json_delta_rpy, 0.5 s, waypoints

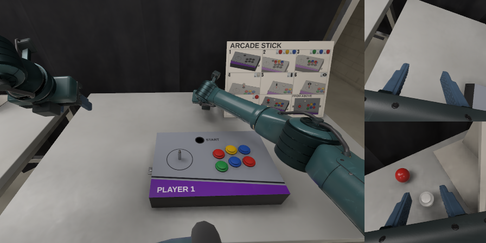R 744 -30 37, 75 -7 -66, -10 -100 -1, 54. L 436 329 200, 59 15 -79, 24 -97 0, 60. Base. Camera 113 10 454, 76 9 -65, 11 -99 0

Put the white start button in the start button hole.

{"right": {"position": {"x": 0.1, "y": -0.3, "z": -7.4}, "grip": 0.12}, "left": {"position": {"x": 0.2, "y": 0.0, "z": 0.1}, "rotation": {"roll": -0.1, "pitch": 0.1, "yaw": -0.1}}, "base": {"forward": -0.1, "left": -0.1, "turn_left": 0.0}}
